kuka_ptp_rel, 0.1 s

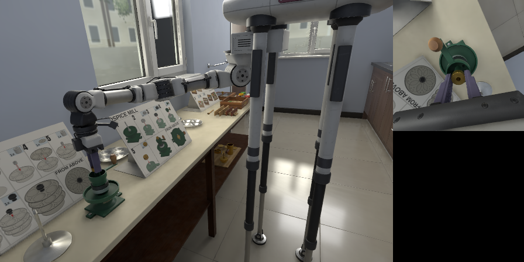R joints -40 83 -76 50 76 -96 18, 534 615 159, 0 0 -100, -95 32 0, 27. Torso joints 665. Base. Camera -82 1015 515, 45 -82 -36, -88 -46 -6

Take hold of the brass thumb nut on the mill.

PTP_REL {A1 -0.16, A2 -0.28, A3 0.65, A4 -0.15, A5 -0.68, A6 -0.35, A7 11.63}
GRIP(0.0)
